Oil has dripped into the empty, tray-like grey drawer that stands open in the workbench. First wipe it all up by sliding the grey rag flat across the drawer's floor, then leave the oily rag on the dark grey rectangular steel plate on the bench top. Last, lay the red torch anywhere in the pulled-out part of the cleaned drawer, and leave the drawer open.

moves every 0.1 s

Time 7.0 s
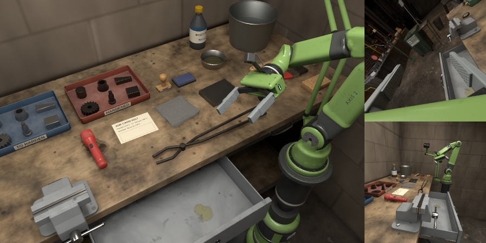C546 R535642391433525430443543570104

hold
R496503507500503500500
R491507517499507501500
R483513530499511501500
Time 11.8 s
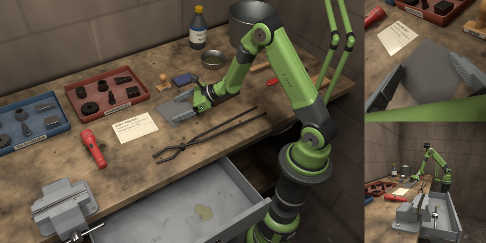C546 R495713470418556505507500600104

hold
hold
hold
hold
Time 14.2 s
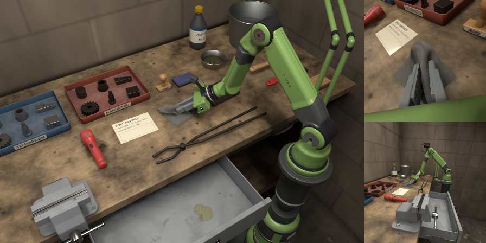C546 R495714470418557506507500600013

R500500500500500500492
R500500500500500500494
hold
hold
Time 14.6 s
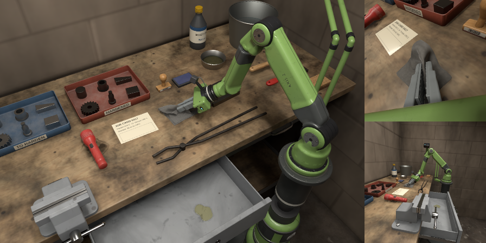C546 R495714470418557506507500600007

hold
hold
hold
hold
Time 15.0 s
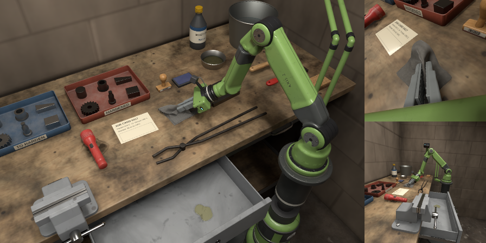C546 R495714470418557506507500600007

hold
hold
hold
hold
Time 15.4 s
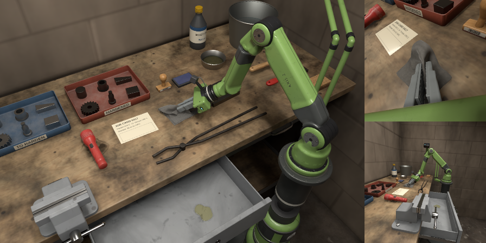C546 R495714470418557506507500600007

hold
hold
hold
hold
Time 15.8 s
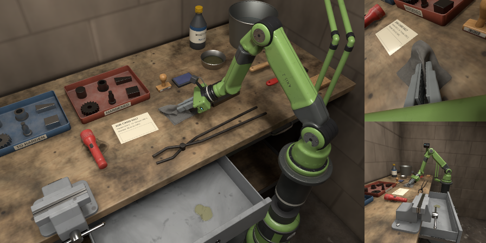C546 R495714470418557506507500600007

hold
hold
hold
hold
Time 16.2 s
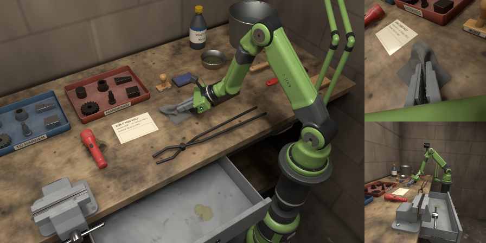C546 R495714470418557506507500600007

hold
hold
hold
hold
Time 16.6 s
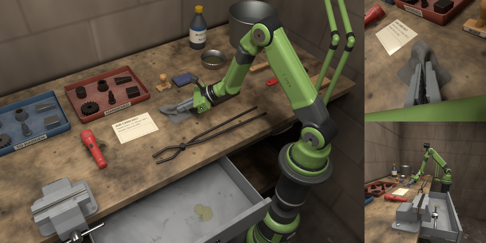C546 R495714470418557506507500600007

hold
hold
hold
hold
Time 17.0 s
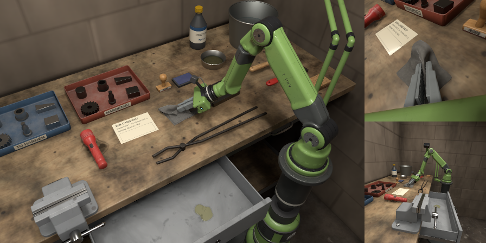C546 R495714470418557506507500600007

hold
hold
hold
R500499500
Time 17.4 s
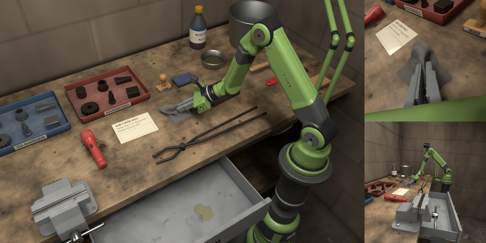C546 R495714470418557506507500600007

R500493500
R500485500
R500474500
R500465500
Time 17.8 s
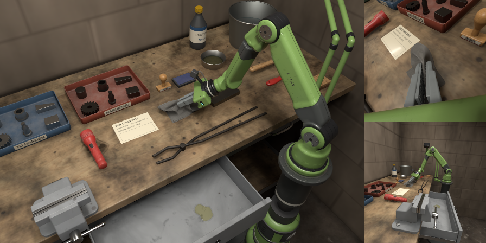C546 R495705470418557506507500600007

R500459500
R500459500
R500473500
hold
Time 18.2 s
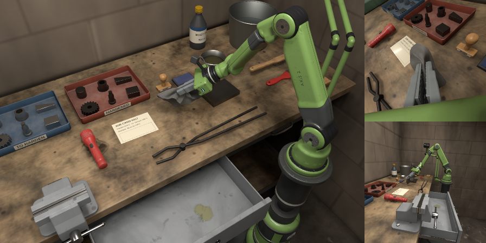C546 R495692470418557506507500600007

hold
hold
hold
hold
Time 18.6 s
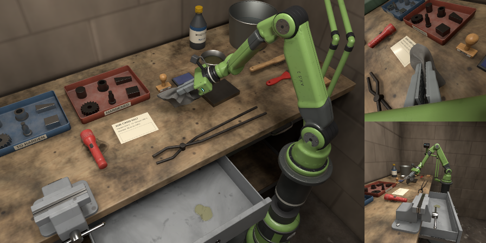C546 R495692470418557506507500600007

hold
hold
hold
hold
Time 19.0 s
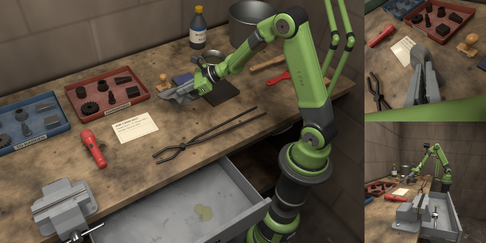C546 R495692470418557506507500600007

hold
hold
R501497488501498499500
R503494474502496499500
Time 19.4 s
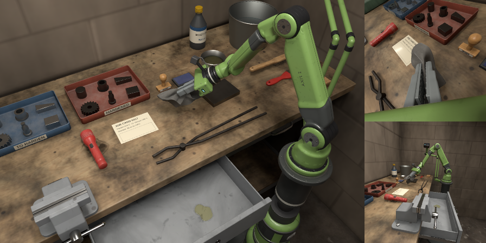C546 R495691466418557505505499600007

R505491461503493499500
R506488450504490498500
R506487446505489499500
R506487444505488500500
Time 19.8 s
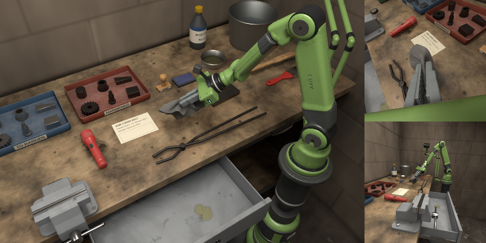C546 R498686445419559497491492599007

R507489443505486500500
R507491444505486500500
R507496443504485499500
R508502442504484498500
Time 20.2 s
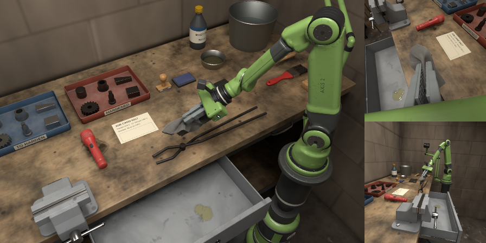C546 R501683421422560485470485594007

R508507441504482498500
R508508441504481498500
R509509443503481498500
R510511446503482497500
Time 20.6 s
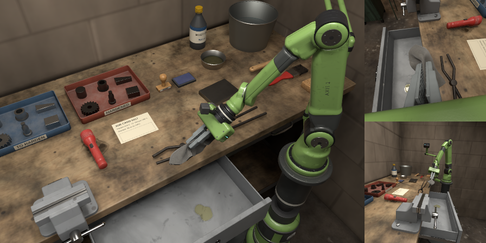C546 R505686396430564469446481582007

R513520456503485495500
R516531468503488492500
R520543482502491488500
R523551492502494485500
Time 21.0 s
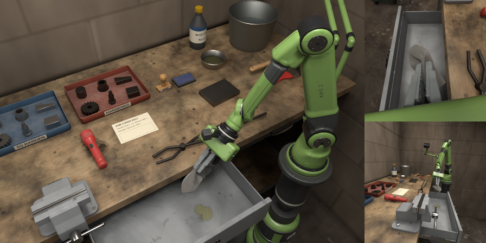C546 R512701384445574462432487572007

R524554497502496483500
R524554499502497484500
R521551500501497487500
R518549501499498490500
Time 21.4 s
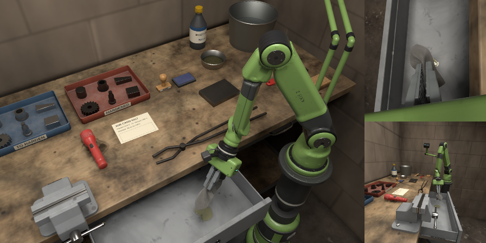C546 R522724384464585461427501569007

R513546504498500495500
R510544505
R508543506501500500500
R507541506503499501500
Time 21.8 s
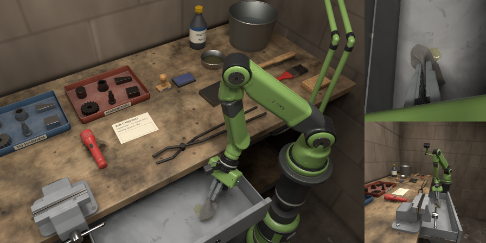C546 R526743386466585460427503569007

R505533504503499502500
R503524503
R501515501
R501510500501500500500
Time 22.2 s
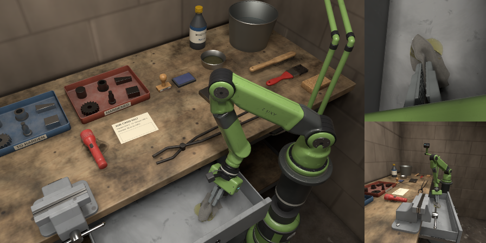C546 R527753387465585462427500568007

R500506500
R500504500
hold
hold
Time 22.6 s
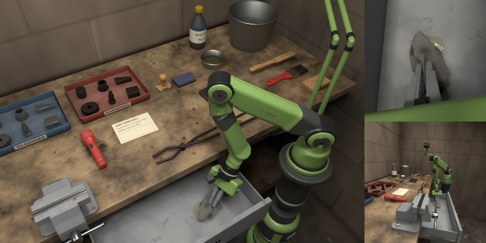C546 R527754387465586462427500568007

hold
hold
hold
hold
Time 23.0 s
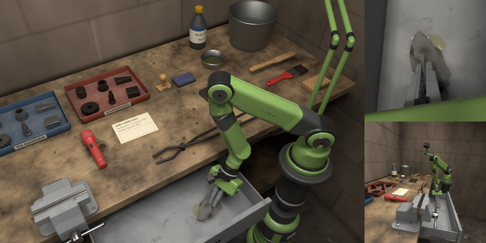C546 R527754387465586462427500568007

hold
hold
hold
hold
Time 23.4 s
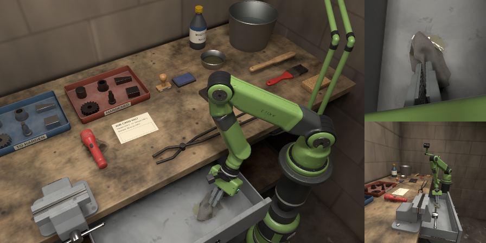C546 R527754387465586462427500568007

hold
hold
hold
hold
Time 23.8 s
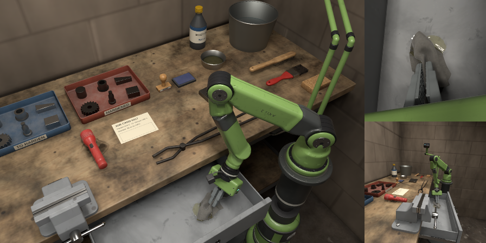C546 R527754387465586462427500568007

hold
hold
hold
hold
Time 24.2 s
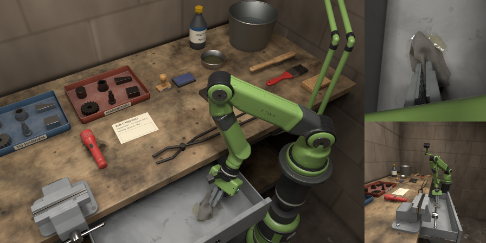C546 R527754387465586462427500568007

hold
hold
hold
hold
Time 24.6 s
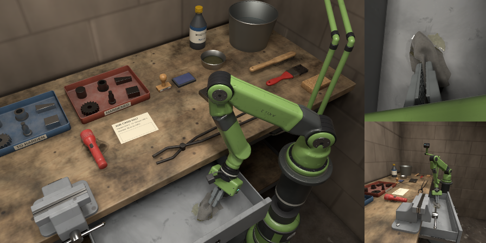C546 R527754387465586462427500568007

hold
hold
hold
hold
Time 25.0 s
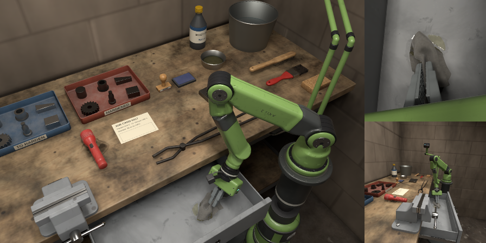C546 R527754387465586462427500568007

hold
hold
hold
hold
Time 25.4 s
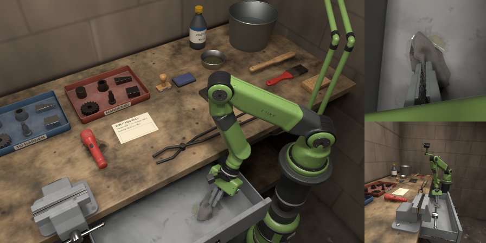C546 R527754387465586462427500568007

hold
hold
hold
hold
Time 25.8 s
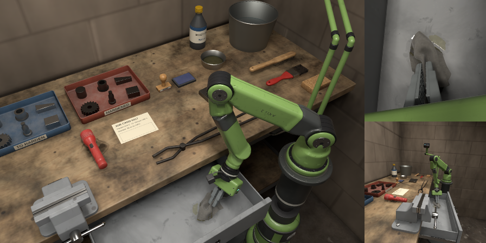C546 R527754387465586462427500568007

hold
hold
hold
hold
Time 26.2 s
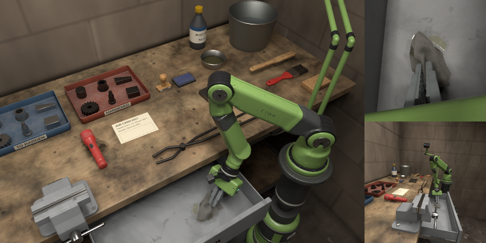C546 R527754387465586462427500568007

hold
hold
hold
hold
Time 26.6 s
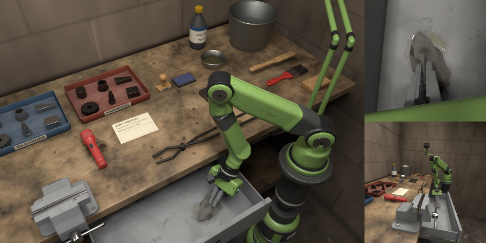C546 R527754387465586462427500568007

hold
hold
hold
hold
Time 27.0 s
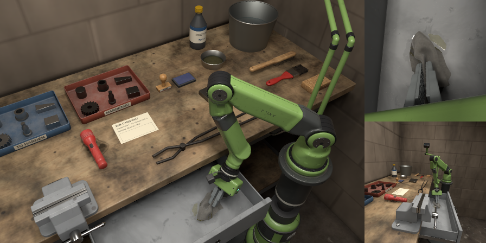C546 R527754387465586462427500568007

hold
hold
hold
hold
